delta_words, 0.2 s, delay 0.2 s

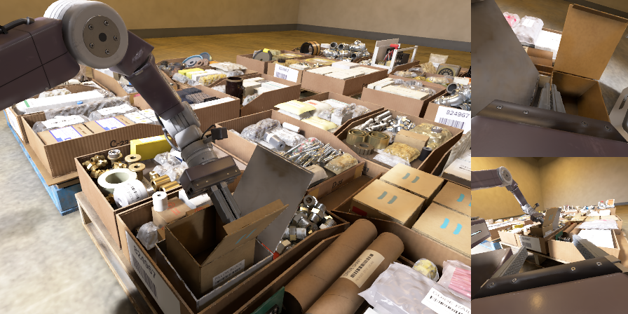R -76 343 2, 25 7 97, 96 -11 -24, 110. L 21 395 444, 50 59 -63, -78 -1 -62, 2. Camera 671, 2 47 88, 100 -4 0

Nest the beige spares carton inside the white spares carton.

R right 0 tipaway 0 L right 0 tipaway 0 open 22
